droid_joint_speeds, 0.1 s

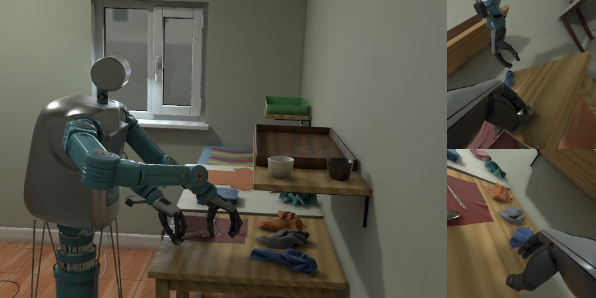R joints 88 67 -87 104 72 -47 17, 558 -310 102, 0 0 -100, 91 41 0, 47, tips 15 16 125, 21 78 126, 4 78 125. L joints 59 -6 -93 100 -2 -86 76, 394 -173 31, 23 -11 -97, -87 42 -26, 0, tips 14 -39 124, 21 -53 125, 4 -56 125. Torso joints 223. Base. Camera 613 -1930 710, -4 98 -21, 100 4 4

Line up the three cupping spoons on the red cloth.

[-0.01, 0.00, 0.00, -0.01, 0.00, 0.01, 0.00, 0.51, 0.000, 0.000, 0.000, 0.000, 0.000, 0.000, 0.000, 0.000, 0.000, -0.20, 0.06, -0.08, 0.03, -0.48, 0.07, 0.03, 1.00, 0.000, 0.000, 0.000, 0.000, 0.000, 0.000, 0.000, 0.000, 0.000, 0.003, 0.000, 0.000, 0.00]
